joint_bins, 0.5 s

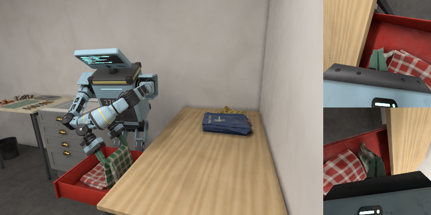R joints 76 6 -79 103 47 -65 96, 376 175 865, 12 61 -78, 5 78 62, 3. L joints 114 3 -122 66 75 -90 -116, 602 152 869, 23 61 -76, 4 -79 -62, 2. Torso joints 440. Base. Camera 1441 729 1448, -92 -26 -29, -25 97 -5

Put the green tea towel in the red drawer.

126 142 127 142 128 129 128 2 123 116 131 117 128 125 129 0 128 128 128 128
